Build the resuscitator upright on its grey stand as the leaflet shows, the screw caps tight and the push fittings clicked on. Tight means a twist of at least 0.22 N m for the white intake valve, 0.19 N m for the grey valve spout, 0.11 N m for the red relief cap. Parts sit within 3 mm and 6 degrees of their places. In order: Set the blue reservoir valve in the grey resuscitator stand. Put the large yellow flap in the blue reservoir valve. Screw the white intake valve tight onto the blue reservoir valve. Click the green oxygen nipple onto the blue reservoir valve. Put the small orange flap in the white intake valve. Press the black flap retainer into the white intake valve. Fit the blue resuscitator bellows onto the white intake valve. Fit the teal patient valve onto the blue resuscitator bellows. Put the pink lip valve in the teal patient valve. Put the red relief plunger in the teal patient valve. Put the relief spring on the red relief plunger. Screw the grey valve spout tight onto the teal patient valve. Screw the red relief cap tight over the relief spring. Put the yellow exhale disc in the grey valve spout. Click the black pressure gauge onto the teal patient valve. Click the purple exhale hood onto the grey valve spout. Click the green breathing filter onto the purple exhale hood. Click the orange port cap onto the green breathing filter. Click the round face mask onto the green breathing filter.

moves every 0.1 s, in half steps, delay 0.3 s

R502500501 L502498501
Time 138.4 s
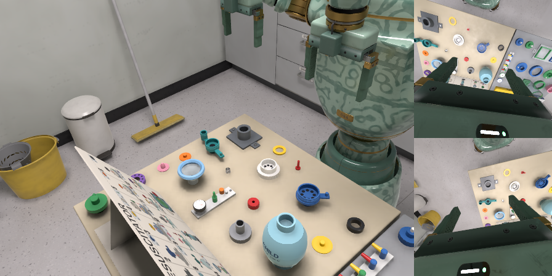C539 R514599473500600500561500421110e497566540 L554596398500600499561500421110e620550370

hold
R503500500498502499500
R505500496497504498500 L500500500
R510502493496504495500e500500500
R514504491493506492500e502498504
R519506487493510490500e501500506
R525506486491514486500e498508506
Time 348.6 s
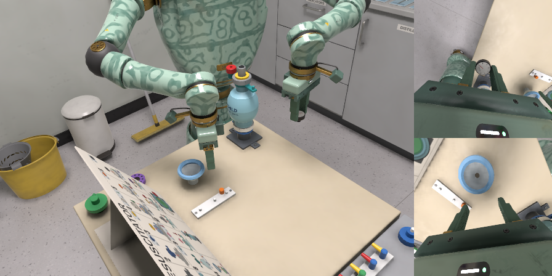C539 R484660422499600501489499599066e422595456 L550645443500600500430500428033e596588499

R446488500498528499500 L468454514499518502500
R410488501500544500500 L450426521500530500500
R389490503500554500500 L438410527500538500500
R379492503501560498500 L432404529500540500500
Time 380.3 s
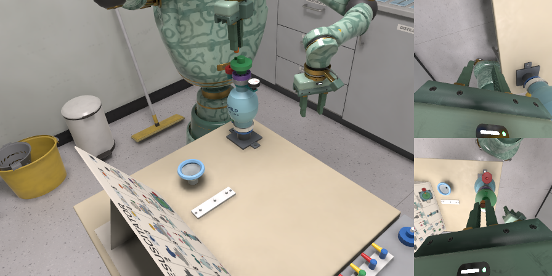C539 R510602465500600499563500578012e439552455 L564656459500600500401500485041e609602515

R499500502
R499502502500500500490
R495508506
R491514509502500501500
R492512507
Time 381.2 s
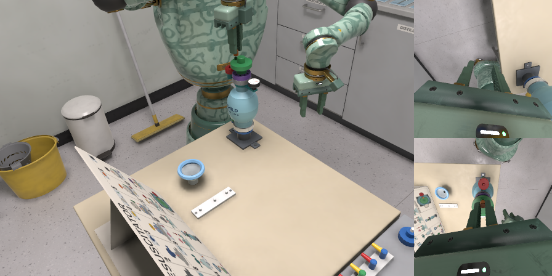C539 R509605468500600501564500577011e438554455 L563656459500600500401500485041e609602515

R500512500
R500516500
R500512500
R500512500
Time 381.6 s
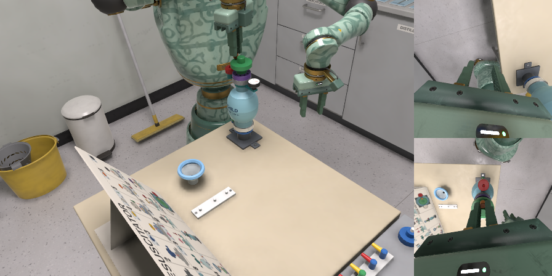C539 R509607468500600501564500577011e438555454 L563656459500600500401500485041e609602515

R500516500
hold
hold
R500514497
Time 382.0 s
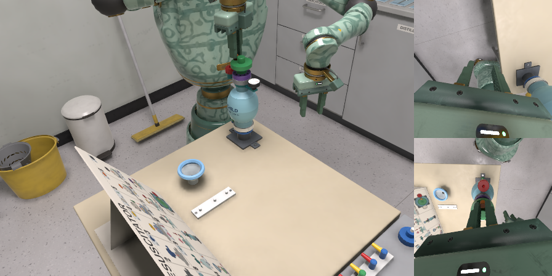C539 R509608468500600500564500577011e438556454 L563656459500600500401500485041e609602515

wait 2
R501522498
R500528500
R498530499
R500528497
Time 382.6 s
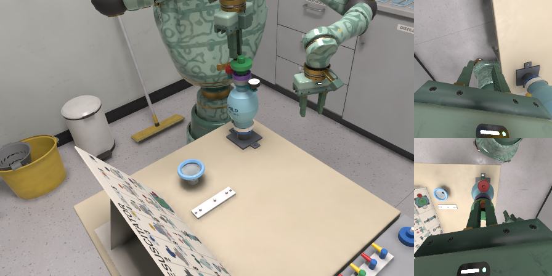C539 R509608468500600500564500577011e438556454 L563656459500600500401500485041e609602515

R500516497
R500504497
R501494498
R500488500
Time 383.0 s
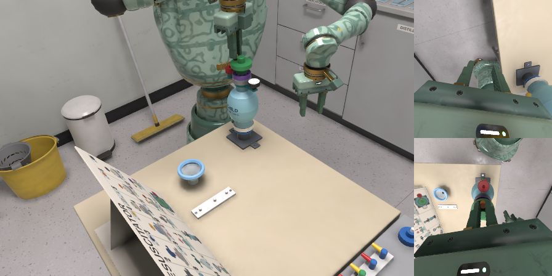C539 R509608468500600500564500577012e438556454 L563656459500600500401500485041e609602515

R500488503
hold
hold
R500496500
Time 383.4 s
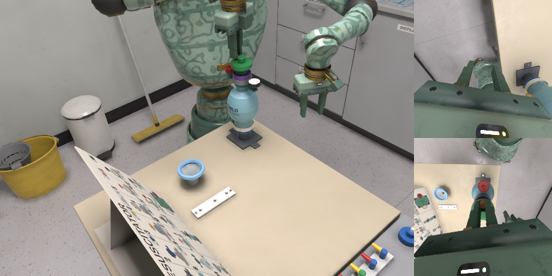C539 R509607467500600501563500577012e438555454 L564656459500600500401500485041e609602515

hold
R499504502
R499510502
R500508500
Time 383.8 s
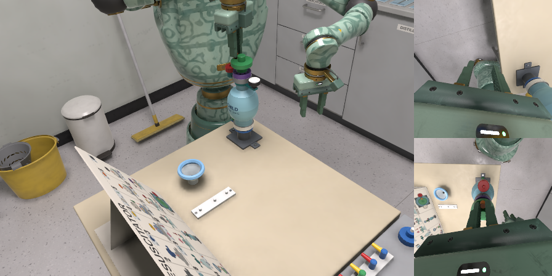C539 R509607467500600501563500577012e438554454 L564656459500600500401500485041e609602515

R500502500500500500510
R499504502499500502508
hold
hold
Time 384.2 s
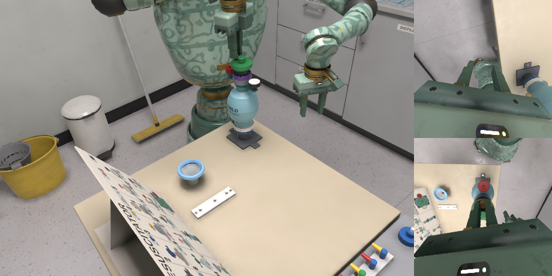C539 R509608468500600501563500577012e438555454 L563656459500600500401500485041e609602515

R500496500e501506498
R500484500
R495470496
R476458472
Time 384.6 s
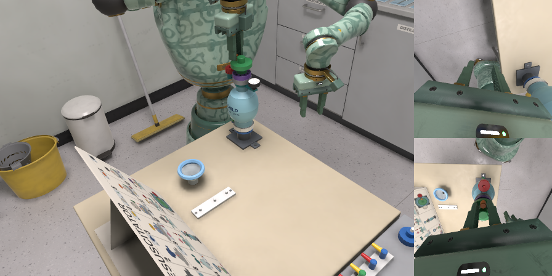C539 R509609468499600500563500577020e439556454 L563656459500600500401500485041e609602515

R454456441500502500540
R437478420501502498540
R430508412500502500540
R436550421500504500538
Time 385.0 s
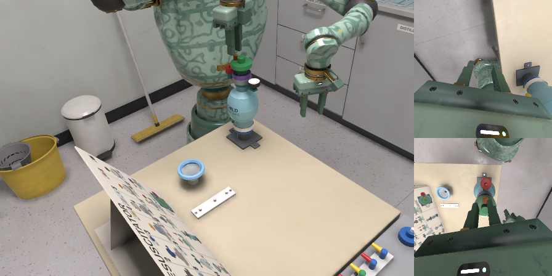C539 R504601461499600500564500577025e433552455 L564656459500600500401500485041e609602515

R448582435e455574494
R455602443e461586496
R459604448497502500500e467584501
R460606449
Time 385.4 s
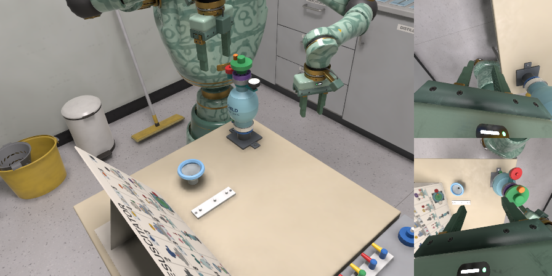C539 R490610445500600501565499576094e420562455 L563656459500600500401500485041e609602515

R460606449
R460606449498502499500
R460606449
R462600450498502499500
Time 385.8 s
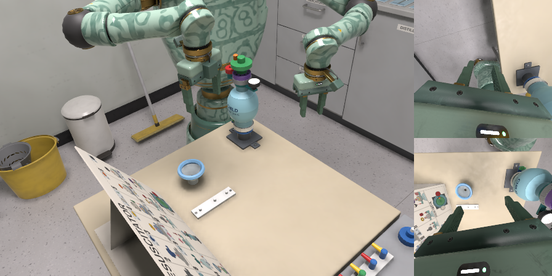C539 R481632433499600501566500575094e413579456 L563656459500600500401500485041e609602515

R466592455
R473572466497502500500
R483552475
R494526488
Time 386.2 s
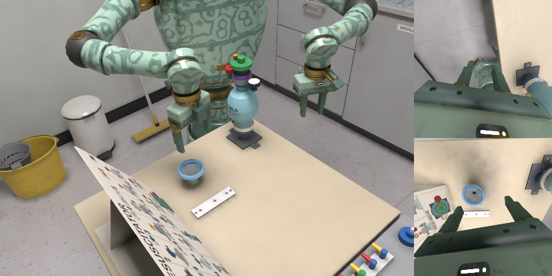C539 R473652424500600501567499574094e411592458 L563656459500600500401500485041e609602515

hold
hold
hold
hold
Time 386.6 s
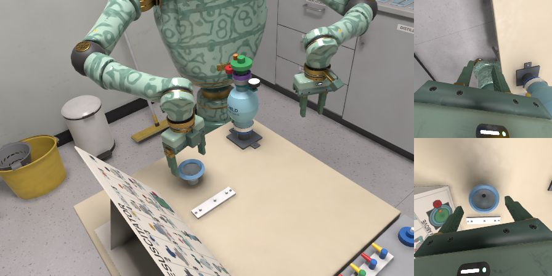C539 R470661420499600500568500574094e411596459 L564656459500600500401500485041e609602515

hold
R500508503
R502520504
R502532504501500498500
R502538501
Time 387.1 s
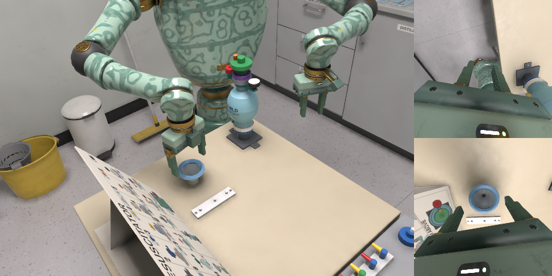C539 R470662420499600500568500574094e411596459 L563656459500600500401500485041e609602515

R500526500
R502510501498500499460
R500500500498500499460
R499500502500500500460
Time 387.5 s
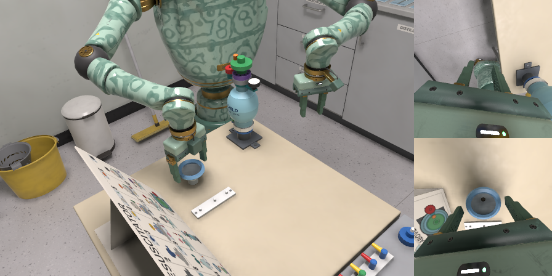C539 R470669420500600501568499574094e413600460 L563656459500600500401500485041e609602515

R499500502500500500490
R500498500500500500490
R500492500500500500490
R504478505
R518446516
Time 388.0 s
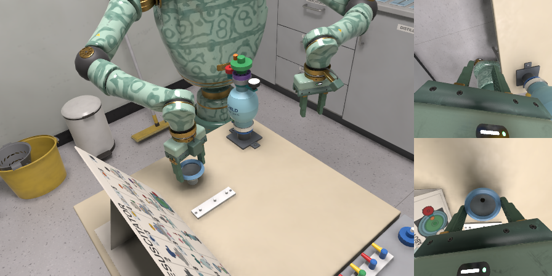C539 R470669420500600500568500574075e412600460 L564656459500600500401500485041e609602515

R536416529
R548396540
R550388544502502501500
R551386545
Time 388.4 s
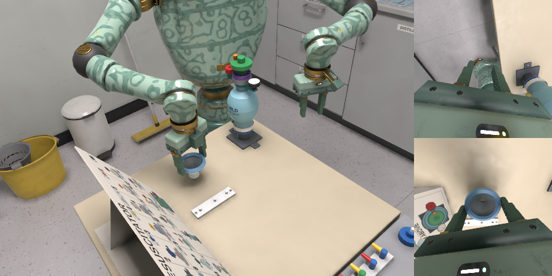C539 R474658423501600500568500574075e412595459 L563656459500600500401500485041e609602515

R553386543502502501500
R553386543
R553384543
R553384546
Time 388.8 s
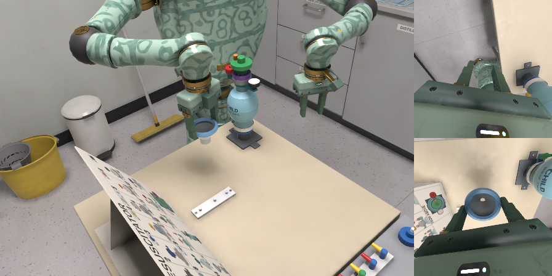C539 R486634432500600500569500573075e417581455 L563656459500600500401500485041e609602515

R553386546502502501500
R559390548
R566398553500502500500
R569420558500502500500e569440513
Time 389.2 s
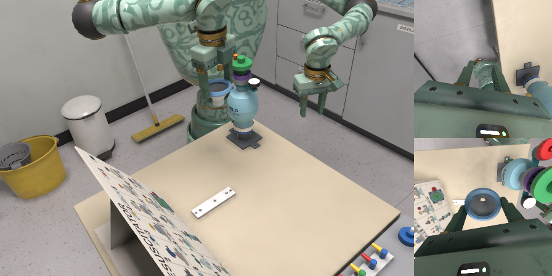C539 R499607442500600500569500572075e427563453 L563656459500600500401500485041e609602515

R571442559
R561476549
R542506533500502500500
R521512518
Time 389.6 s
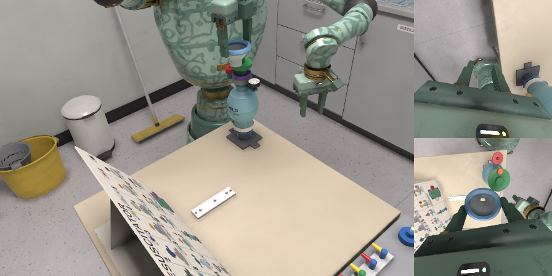C539 R512592452500600500570500571075e441548456 L563656459500600500401500485041e609602514

hold
R499500502
hold
R498500503
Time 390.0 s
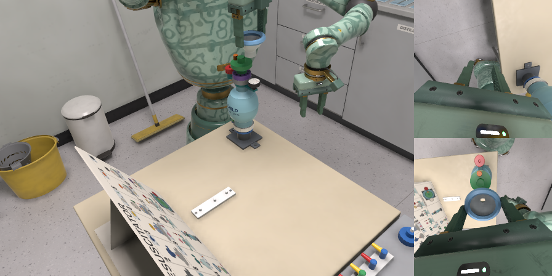C539 R518593457500600500571500571075e447547457 L563656459500600500401500485041e609602514

R484502515
R470504530
R468506531
R475508524
